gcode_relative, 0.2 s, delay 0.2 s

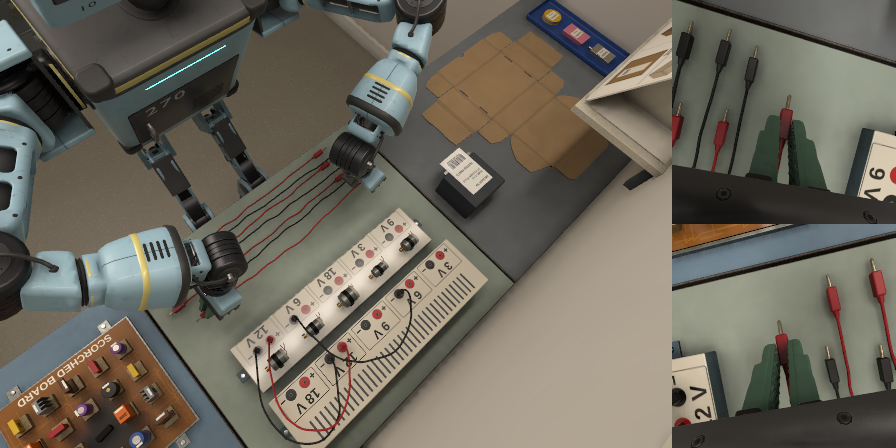R 469 -243 66, 0 -40 -92, -100 -2 1, 10. L 454 235 68, -3 39 -92, 100 5 -1, 10. Base. Camera 721 -186 923, -24 30 -92, 66 74 7

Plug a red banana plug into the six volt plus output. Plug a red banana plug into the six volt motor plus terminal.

T1 G91 G1 X13.0 Y4.8 Z14.4 A8.1 B-0.1 C-1.8 S0.0
T2 G91 G1 X13.4 Y-0.9 Z15.1 A-8.2 B-0.8 C1.9 S0.0
